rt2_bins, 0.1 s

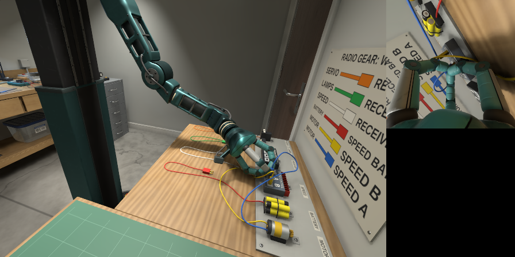R 626 -214 42, 74 -44 -51, 17 86 -49, 2, tips 0 -13 138, 2 1 132, -11 7 138. Base. Camera 457 -636 353, -12 90 -42, 99 15 5

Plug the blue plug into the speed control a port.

0 128 128 127 129 132 129 255 128 128 128 128 128 128 128 128 128 128 128 128
